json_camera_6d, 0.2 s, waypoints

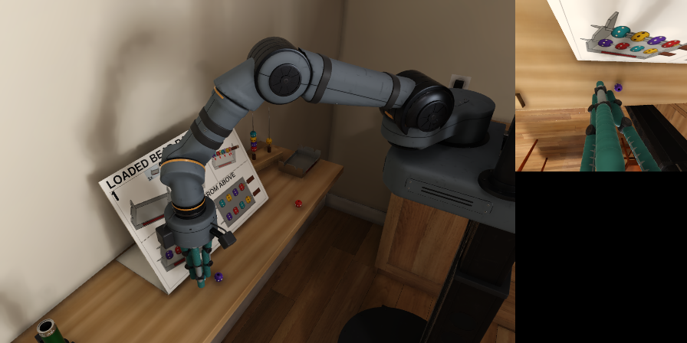R -129 235 838, 2 82 57, -18 -56 81, 19. Base. Camera 724, -2 -82 -57
{"arm": {"position": [-0.129, 0.235, 0.838], "rotation": [-0.984, 0.115, -0.137, -0.178, -0.561, 0.808], "gripper": 0.019}, "base": [0.000, 0.000, 0.000]}

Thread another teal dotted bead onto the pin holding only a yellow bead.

{"arm": {"position": [-0.098, 0.152, 0.879], "rotation": [-0.984, 0.128, -0.127, -0.177, -0.560, 0.810], "gripper": 0.014}, "base": [0.000, 0.000, 0.000]}
